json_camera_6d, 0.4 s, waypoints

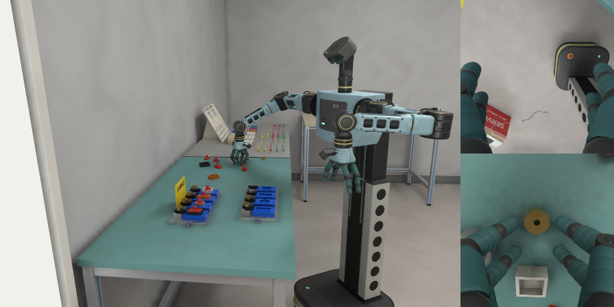R 59 53 2187, 3 97 25, -71 20 -68, 36, tips 18 -26 131, 19 26 131, -19 26 131, -19 -26 131. L 383 105 1235, 3 97 25, -37 -22 90, 112, tips 19 66 131, 19 -66 131, -19 -66 131, -19 66 131. Base. Camera 621, -3 -97 -25
{"right": {"position": [0.059, 0.053, 2.187], "rotation": [0.707, 0.161, -0.688, -0.706, 0.198, -0.680], "gripper": 0.036, "thumb": [0.018, -0.026, 0.131], "index": [0.019, 0.026, 0.131], "middle": [-0.019, 0.026, 0.131], "ring": [-0.019, -0.026, 0.131]}, "left": {"position": [0.383, 0.105, 1.235], "rotation": [-0.928, 0.119, -0.353, -0.371, -0.222, 0.902], "gripper": 0.112, "thumb": [0.019, 0.066, 0.131], "index": [0.019, -0.066, 0.131], "middle": [-0.019, -0.066, 0.131], "ring": [-0.019, 0.066, 0.131]}, "base": [0.000, 0.000, 0.000]}

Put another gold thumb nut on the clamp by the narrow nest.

{"right": {"position": [0.059, 0.056, 2.188], "rotation": [0.708, 0.164, -0.687, -0.706, 0.196, -0.680], "gripper": 0.030, "thumb": [0.018, -0.021, 0.131], "index": [0.019, 0.021, 0.131], "middle": [-0.019, 0.022, 0.131], "ring": [-0.019, -0.021, 0.131]}, "left": {"position": [0.383, 0.105, 1.235], "rotation": [-0.928, 0.119, -0.353, -0.371, -0.223, 0.901], "gripper": 0.112, "thumb": [0.019, 0.066, 0.131], "index": [0.019, -0.066, 0.131], "middle": [-0.019, -0.066, 0.131], "ring": [-0.019, 0.066, 0.131]}, "base": [0.000, 0.000, 0.000]}
